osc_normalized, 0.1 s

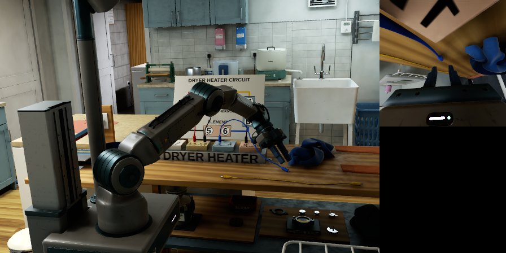R 512 494 46, 55 -46 -70, 64 77 -1, 29. Base. Camera 518 -966 556, -24 94 -25, 97 23 -5

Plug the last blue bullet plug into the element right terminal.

[-0.010, -0.012, -0.046, 0.010, -0.009, 0.139, 0.53, 0.000, 0.000, 0.000]
